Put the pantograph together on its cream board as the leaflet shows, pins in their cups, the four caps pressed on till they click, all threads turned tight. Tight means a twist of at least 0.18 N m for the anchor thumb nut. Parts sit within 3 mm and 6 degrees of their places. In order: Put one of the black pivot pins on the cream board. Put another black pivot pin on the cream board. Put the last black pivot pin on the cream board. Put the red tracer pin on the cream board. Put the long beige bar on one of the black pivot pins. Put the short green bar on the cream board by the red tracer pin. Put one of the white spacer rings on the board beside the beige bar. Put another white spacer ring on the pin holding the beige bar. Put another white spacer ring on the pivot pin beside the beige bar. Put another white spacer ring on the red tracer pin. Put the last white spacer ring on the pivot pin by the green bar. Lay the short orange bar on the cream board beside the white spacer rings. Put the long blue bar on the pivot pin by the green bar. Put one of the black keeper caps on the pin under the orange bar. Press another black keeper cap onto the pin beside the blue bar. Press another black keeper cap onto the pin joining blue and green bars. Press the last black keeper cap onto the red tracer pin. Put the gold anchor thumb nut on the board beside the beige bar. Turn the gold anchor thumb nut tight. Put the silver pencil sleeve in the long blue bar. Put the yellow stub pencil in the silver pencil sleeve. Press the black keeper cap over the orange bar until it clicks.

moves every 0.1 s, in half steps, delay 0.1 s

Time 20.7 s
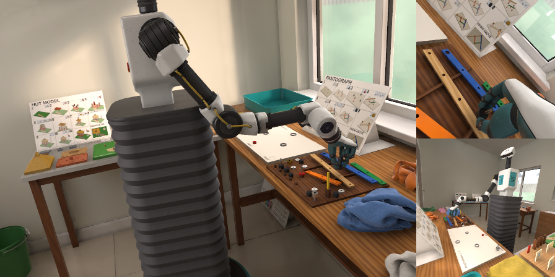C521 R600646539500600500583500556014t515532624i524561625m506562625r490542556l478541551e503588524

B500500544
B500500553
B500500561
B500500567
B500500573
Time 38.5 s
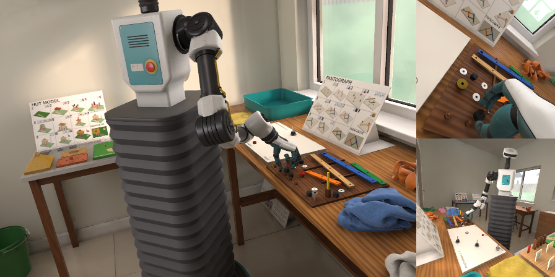C521 R557653560500600499599500513028t515526624i524568625m506568625r490540566l478539559e494582490

R499508503i500494500m500496500
Rt500503500i500494500m500495500
Rt500503500i500494500
Ri500498499m500495500
Rt500501500i499498499m500499500
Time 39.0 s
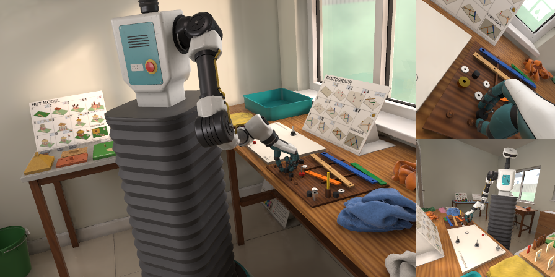C521 R557655561500600500599500513017t515530624i524561626m506562625r490540566l478539559e493583491

Rt501507498i499496498m500498498r500500499l501500499
Rt501512496i498493498m500496497r500500497l501500497
Rt501510497i499494498m500496498
R499488503i499494499r500500497
R500468504r500500497l501500498
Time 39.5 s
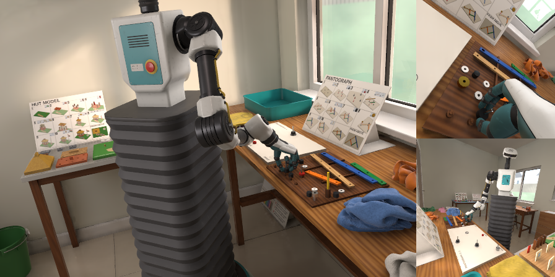C521 R557655561500600500599500513015t515531624i524560625m506561624r490540563l479540557e493583491

R503456521500492500500l501501498
R505458548500480500500t501510498i499493498r500500497l500500498
R509470575500470500500l500500498
R511484594500462500500m499495499r500501497l500500498
R513492598500458500500t501511497l500501498
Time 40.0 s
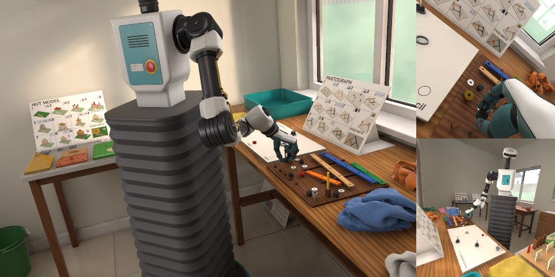C521 R558647572500600500596500529015t515531624i525560626m506561625r490540559l479540553e496586496

R514496595500456500500r500501498l500501498
R512496590500456500500t501513496i498493497m500495497r500501498
R511498588500456500500l500501499
R511498588500456500500r499501499
R512496587502456499500r499502499
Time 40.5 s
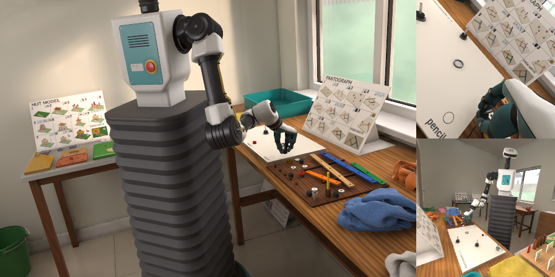C521 R561647591500600499581501558014t515531624i524560625m506561625r490542556l478541551e499593507

R512496590502456499500
R512498590500456500500
R511498594500456500500
R512496596500458500500
R512496590500462500500
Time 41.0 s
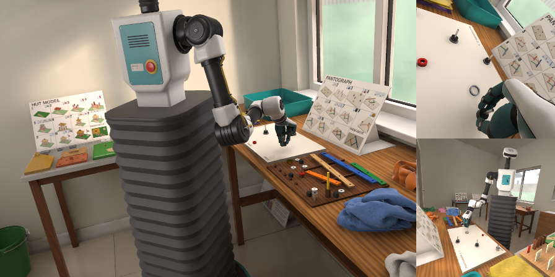C521 R564647613500600499555500583014t515531624i524560625m506561624r490543556l478542551e506597524

R511496579500470500500
R506496555500480500500
R502496528
hold
R497496499502500499500
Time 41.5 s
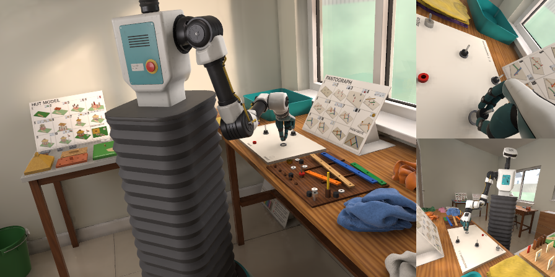C521 R566647626500600499539501592014t515531624i524560625m506561624r490543556l478542551e512598540

hold
R498498501
R498506501501500502500
R497512499503500505500
R497516499
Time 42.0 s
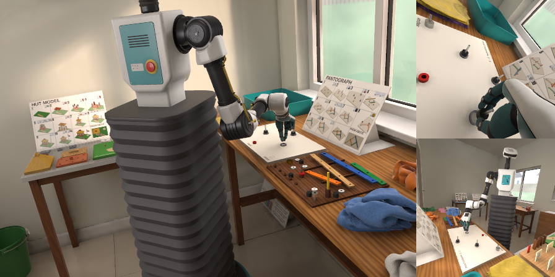C521 R566648626499600501539500592014t515531624i524560625m506561624r490543556l478542551e512598539

R497518499
R497516499
R498512501
R498508501
R498504501
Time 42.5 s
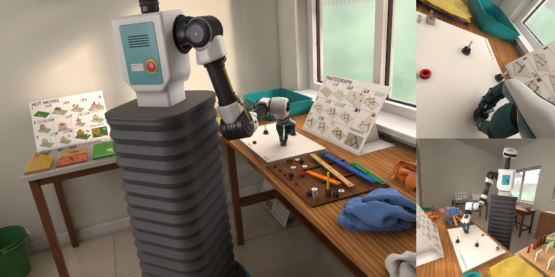C521 R566652626498600501539500592014t515531624i524560625m506561624r490543556l478542551e512598539

R498502501
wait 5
R497498499
hold
hold
R497498499
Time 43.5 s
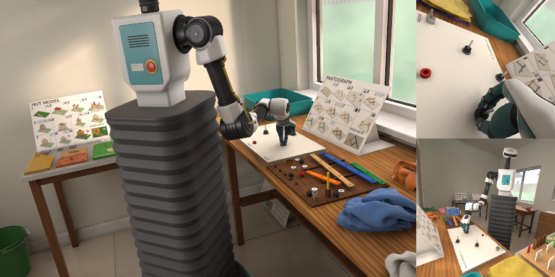C521 R566653626498600501539500592014t515531624i524560625m506561624r490543556l478542551e511598539

Rt500513496m500495499
hold
Rt500506498i499496499m500497499
Rt501500500i500499500m500500499
R498498501t501498500i500502500m500502500
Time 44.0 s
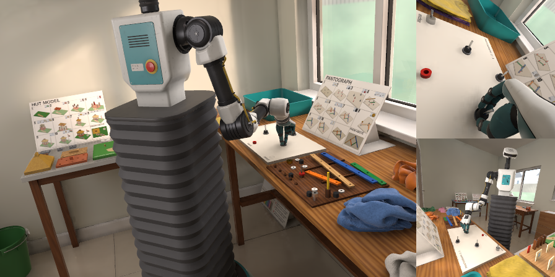C521 R566653626498600501539500592015t515531624i524560625m506561625r490543556l478542551e511598539

R498496501t500496500i500504500m500504500
R498494501t500496500i500504500m500504500
R498492501i500503500m500504500
R498482501i500504500m500502500r500499502l500499501
R498468501m500501501r500498506l500499503
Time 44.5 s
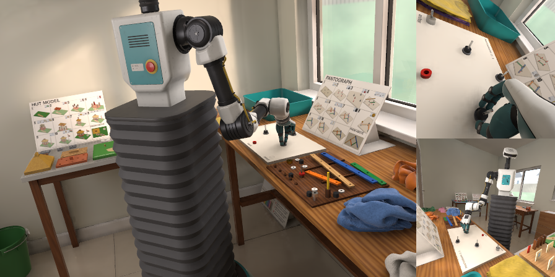C521 R566652626498600501539500592025t515526624i524565625m506567624r490543556l478542551e512598539

R498450496t500499500m500501501r500498504l501497504
R498438486499502498500r501497504l501498505
R494442465499504498500m500501500r500498504l500500503
R492460435499504498500l500500503
R488480415499504498500r500500502l500500503
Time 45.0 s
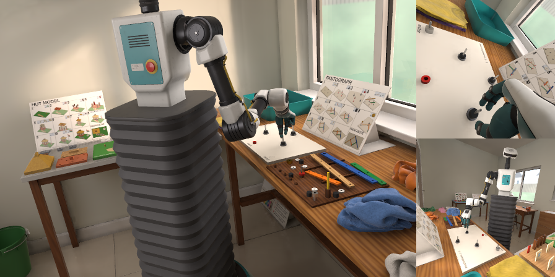C521 R565641622499600501540500592027t515526624i524568625m506568625r490539563l478539557e513598535

R488492408499504498500r500500502l501500502
R488496419499504498500l501500502
R492498431r500501501
R494498454r500501501
R496498478
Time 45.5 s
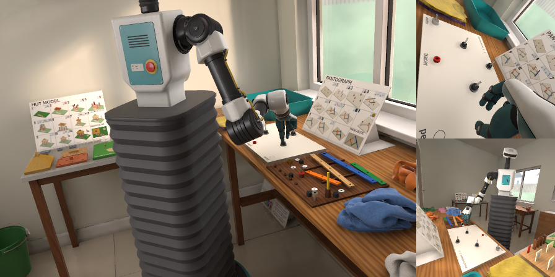C521 R563639602500600501543499590027t515526624i524568625m506568625r490540565l479539560e516591511

hold
hold
hold
hold
hold
B500500492
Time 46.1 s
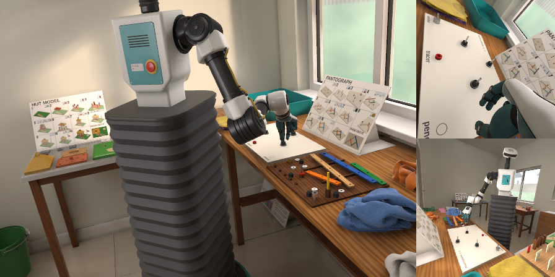C521 R563639601500600500543500590027t515526624i524568625m506568625r490540566l479539560e517589507

B500500478
B500500462
R498498501500502500500 B500500449
B500500438
B500500430
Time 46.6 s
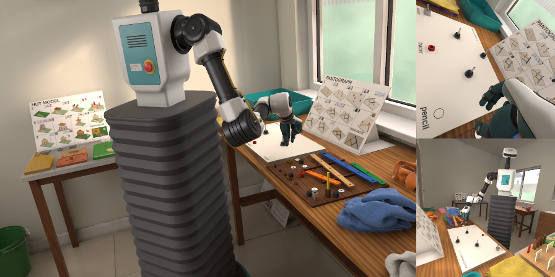C521 R567640590500600500552500586027t515526624i524568625m506568625r490540566l479539560e512589501

R498498501 B500500426
B500500425
B500500431
B500500439
B500500449
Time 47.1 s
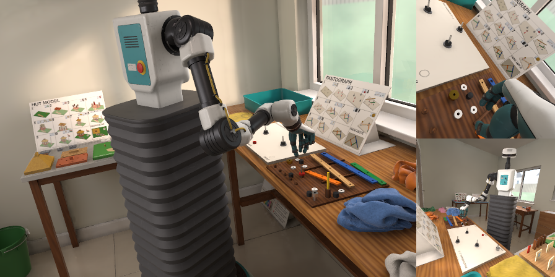C521 R570640559500600500572500569027t515526624i524568625m506568625r490540566l479539560e495589487

B500500463
B500500480
hold
hold
hold
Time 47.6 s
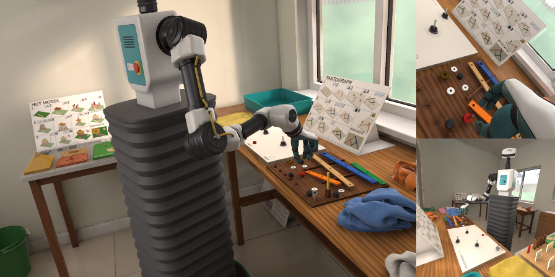C521 R569640546500600500579500561027t515526624i524568625m506568625r490540566l479539560e486589483

R498518505 B500500500
R494540507
R493558508
R494558507
R496550506
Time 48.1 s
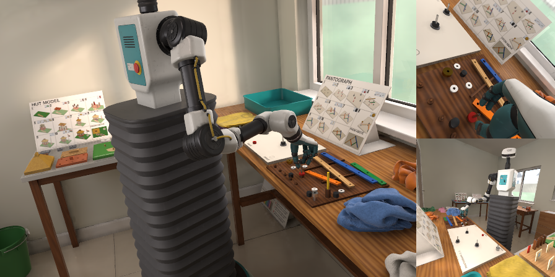C521 R569646546500600500579500561027t515526624i524568625m506568625r490540566l479539560e484591487

R499538503t500504500i500495500m500495500
R499522503
R501510502t500504500i499494500
R499502503t500503500i499494500m500495500
Rt500499500i500494500m501495500
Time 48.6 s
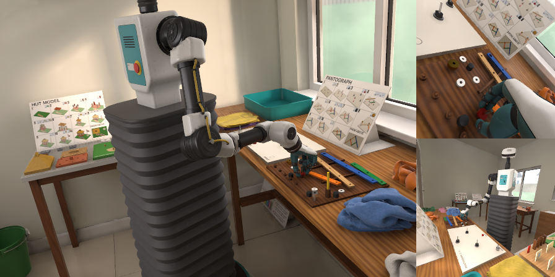C521 R568655547500600500579500561019t515529624i524562626m506563625r490540566l479539560e482593492

Ri500499500m501495500
Rt500502499i500498499m500500499
Rt501509498i499496498m499498498r500500499l500500498
Rt501512497i499494498m499497498r500500497
Rt501511498l501500497
